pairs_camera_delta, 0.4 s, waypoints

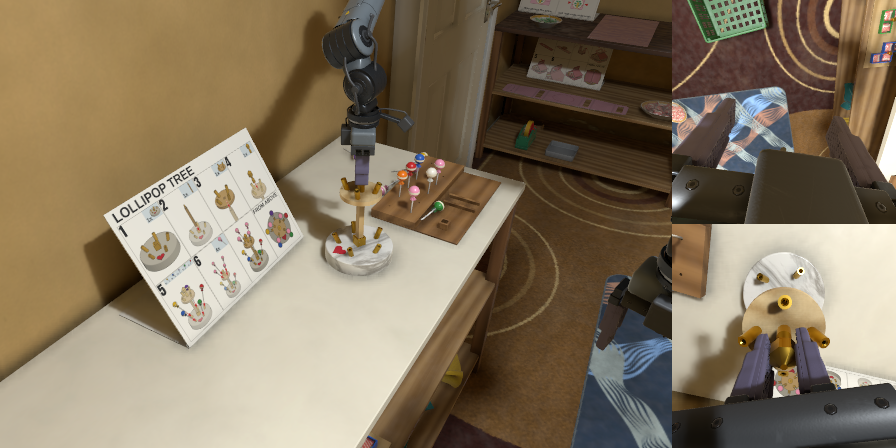R 56 -106 1194, 0 82 57, -5 57 -82, 25. L 373 163 655, -1 82 57, -68 -42 60, 94. Base. Camera 814, 1 -82 -57

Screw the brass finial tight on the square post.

R: position x=+0 y=+0 z=+0 rotation rx=+0.0 ry=-0.1 rz=-0.1 grip=+15 | L: position x=+1 y=-1 z=+0 | base forward=+0 left=+0 turn_left=+0.1
